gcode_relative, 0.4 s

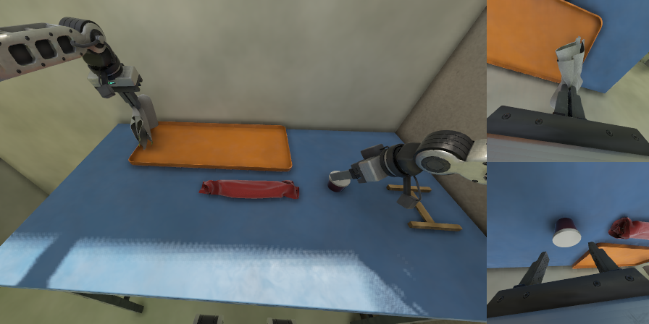R 477 -271 76, 51 28 -81, -48 88 0, 76. L 647 371 175, 35 2 -94, -8 100 0, 3. Base. Camera 121 4 459, 70 3 -71, 4 -100 0

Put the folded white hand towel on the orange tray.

T2 G91 G1 X11.7 Y-59.2 Z-66.9 A0.0 B-0.3 C0.0 S0.0
